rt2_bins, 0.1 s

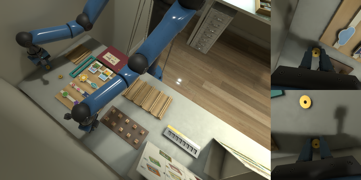R 664 -293 27, -1 0 -100, 100 10 -1, 24. L 715 197 27, 0 0 -100, -91 -41 0, 24. Base. Camera 729 433 788, -39 -25 -89, -67 74 8

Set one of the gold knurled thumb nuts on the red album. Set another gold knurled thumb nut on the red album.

0 127 128 138 128 128 128 255 129 128 137 128 128 128 254 128 128 128
